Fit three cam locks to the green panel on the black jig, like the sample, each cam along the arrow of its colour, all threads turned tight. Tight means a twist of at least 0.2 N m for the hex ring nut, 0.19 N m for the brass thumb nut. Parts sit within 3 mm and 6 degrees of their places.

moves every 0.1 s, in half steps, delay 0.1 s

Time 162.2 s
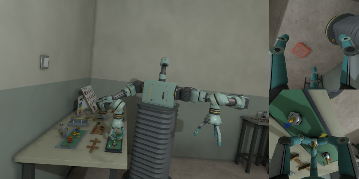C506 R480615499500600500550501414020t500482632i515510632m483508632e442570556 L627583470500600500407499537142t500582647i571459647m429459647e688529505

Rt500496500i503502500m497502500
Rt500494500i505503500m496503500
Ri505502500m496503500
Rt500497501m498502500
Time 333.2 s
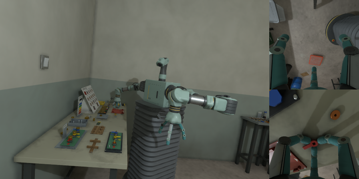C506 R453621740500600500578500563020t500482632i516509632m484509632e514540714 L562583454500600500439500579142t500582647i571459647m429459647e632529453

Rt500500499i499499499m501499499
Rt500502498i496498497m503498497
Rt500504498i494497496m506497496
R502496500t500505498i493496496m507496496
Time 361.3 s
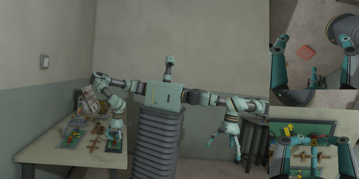C506 R481609480500600501450501413019t500482632i515509632m485508632e435517521 L630583436500600500407500537142t500582647i571459647m429459647e691528470

R500498502498642502500
R500498502498642500500
R500498502500640500500
R500498502500640500500
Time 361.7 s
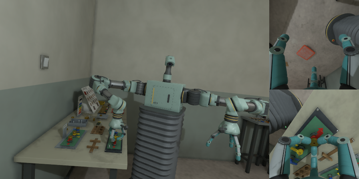C506 R481609480500600500402500482019t500482632i515509632m485508632e433523523 L630583436500600500407499537142t500582647i571459647m429459647e691528470

R500498502500640500500
R500498502498640500500
R500498502498640500500
R500498502500640502500
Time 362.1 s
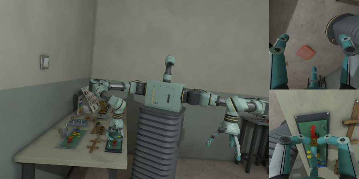C506 R481609480500600500422500563019t500482631i515509632m485508632e432530526 L630583436500600500407499537142t500582647i571459647m429459647e691528470

R500498502500642500500
R498500502500642500500
R498500502500640500500e499532508
R498500502500640500500
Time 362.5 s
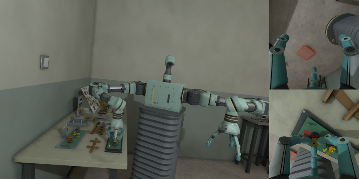C506 R481609480500600500498500600019t500482631i515509631m485508632e431536528 L630583436500600500407499537142t500582647i571459647m429459647e691528470

R500500502500640500500
R500500502500642500500
R500500502500640500500
R498500502500640500500
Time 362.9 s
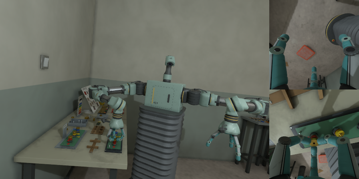C506 R481609480500600500574500567019t500482631i515509631m485508632e431542529 L630583436500600500407499537142t500582647i571459647m429459647e691528470

R500500502500640500500
R500500502500640500500
R500500504500640500500
R500500504500640500500
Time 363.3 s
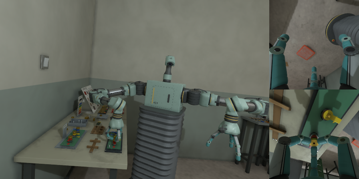C506 R481609480500600500599500488019t500482631i515509631m485508632e432550531 L630583436500600500407499537142t500582647i571459647m429459647e691528470

R500500504500634500500
R500500504500594500500
Rm514494491
R500500504500512500500
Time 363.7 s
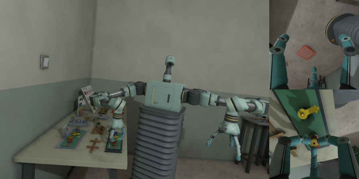C506 R481609480500600500566500425019t500482631i515509631m485508632e434557532 L630583436500600500407499537142t500582647i571459647m429459647e691528470

Rt500508495i488492491m513495492
Rt500509494i487491490m514494491
Rt500507496i490493493m511495494
Rt500502499i496498498m504498498
Rt500499500i501500500m499500500
Rt500498500i502501500m498501500
Rt500496500i503502500m497502500
Rt500496500i503502500
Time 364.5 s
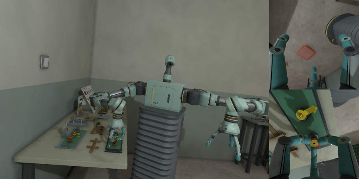C506 R481609480500600500565500424022t500481632i516510632m483509632e434557532 L630583436500600500407499537142t500582647i571459647m429459647e691528470

Ri502501500m498501500
Rt500499500m498501500
R498496502500492500500i501500500
R498496502500454500500t500499501i501500501
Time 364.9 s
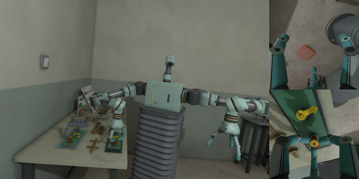C506 R481610480500600500565500424028t500477632i519511632m481511632e434557532 L630583436500600500407500537142t500582647i571459647m429459647e691528470

R500496502500410500500i501500501
R500496502500376500500
R500496502500366500500i501500500m500501500
R500496502500364500500
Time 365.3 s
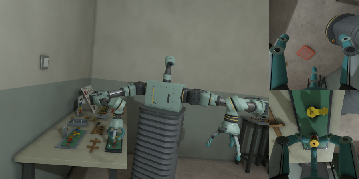C506 R481609480500600500591500459030t500476632i520511633m480511632e433553531 L630583436500600500407500537142t500582647i571459647m429459647e691528470

R500498502500364500500
R500498502500364500500
R500498502500364498500
R500496502500364498500
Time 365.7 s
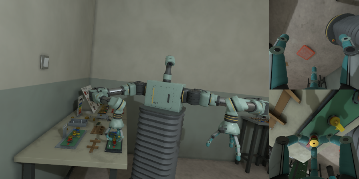C506 R481609480500600500592500540031t500476633i520511632m480512632e432546530 L630583436500600500407500537142t500582647i571459647m429459647e691528470

R500496502500364500500
R498498502500364500500
R500498502500364500500
R500498502500366500500e501460488
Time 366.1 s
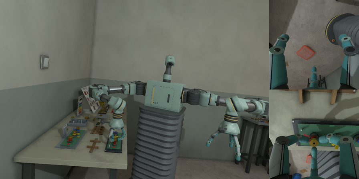C506 R481609480500600500532500595031t500476633i520511632m480512632e431540528 L630583436500600500407500537142t500582647i571459647m429459647e691528470

R500498502500366500500
R500498502500364500500
R498498502500364500500
R500496504500364498500
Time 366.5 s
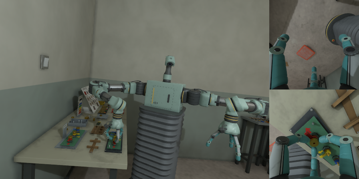C506 R481609480500600500452500587031t500476633i520511632m480512632e432533526 L630583436500600500407500537142t500582647i571459647m429459647e691528470

R500496504500364498500
R500498502500364498500
R500498502500364500500
R500498502500364500500
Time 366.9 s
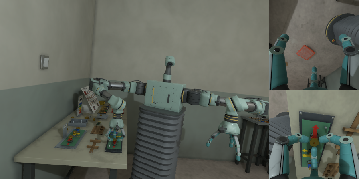C506 R481609480500600500403500523031t500476633i520511632m480512632e432527525 L630583436500600500407500537142t500582647i571459647m429459647e691528470

R500498502500364500500
R500498502500364500500e509462487
R498498502500364500500
R498498502500364500500
